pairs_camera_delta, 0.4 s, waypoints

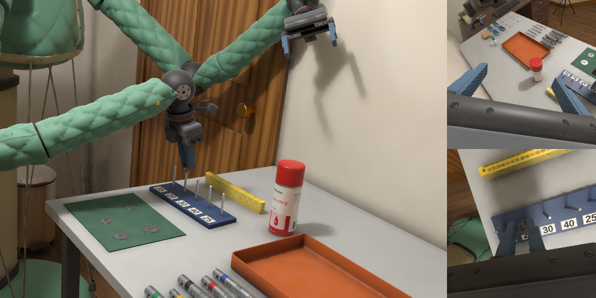R -92 36 1418, 10 89 45, 58 31 -75, 19. L 221 -260 1393, -1 75 -66, -94 22 26, 110. Camera 570, 11 -95 -30

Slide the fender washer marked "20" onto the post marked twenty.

R: position x=+1 y=+2 z=+4 rotation rx=+0.3 ry=+0.2 rz=-0.2 grip=-4 | L: position x=+0 y=+0 z=+0
